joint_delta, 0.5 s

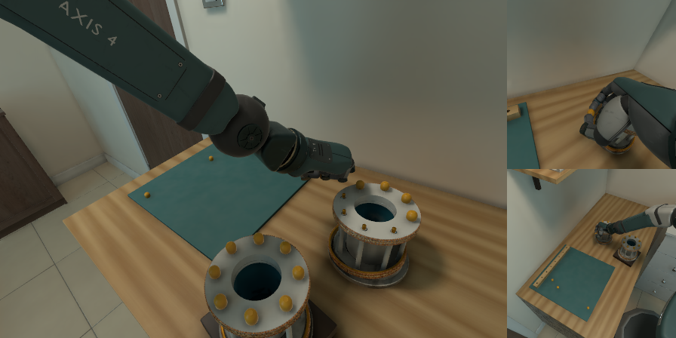R joints 13 40 100 -7 40, 715 -113 121, 35 32 -88, 72 -69 4, 3, tips 18 33 107, 18 58 108, 7 43 69. Torso joints 619. Base. Camera 403 -362 425, 44 70 -57, 79 -61 -13

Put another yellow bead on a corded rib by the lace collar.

R603469484551499498t500501499i500497499m500500500 B500500500
